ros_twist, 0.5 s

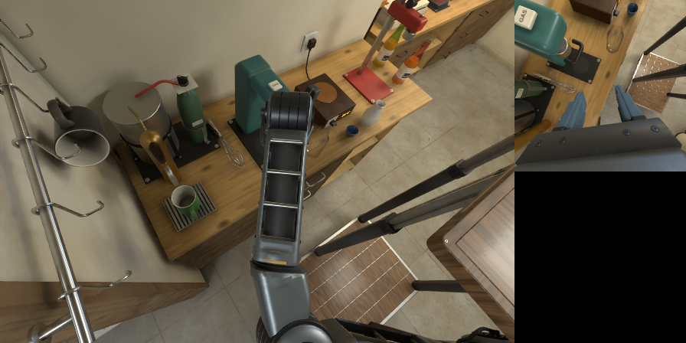R 338 -608 1233, -36 -20 -91, -54 84 3, 54. Camera 626 -390 1749, -29 -32 -90, -83 55 8

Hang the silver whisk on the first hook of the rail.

twist: {linear: {x: 0.092, y: -0.146, z: -0.129}, angular: {x: -0.08, y: 0.08, z: 0.67}}
gripper: {position: 0.040}
